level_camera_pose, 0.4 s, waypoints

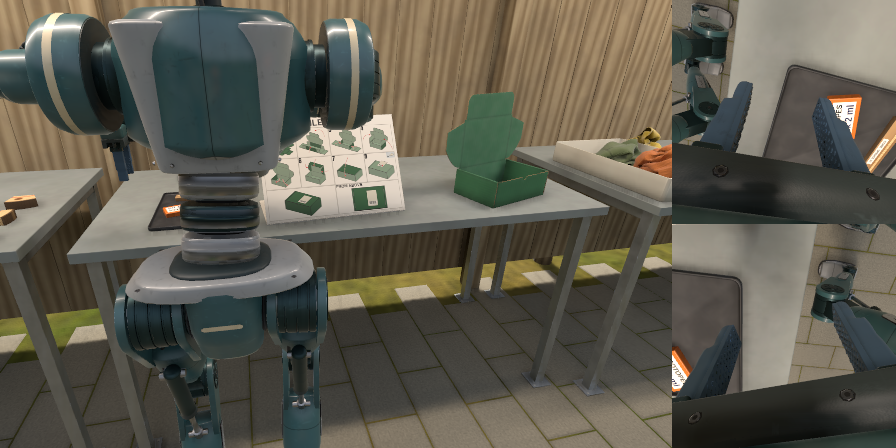R -239 334 968, -1 100 0, 54 0 -84, 77. L -514 303 951, 1 100 -1, -25 1 97, 51. Base. Camera 475, 0 42 91, 100 -1 0
R440584492499600500554500416077 L371576488501600499475501597051 B500500500

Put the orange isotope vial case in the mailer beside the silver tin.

B501541496
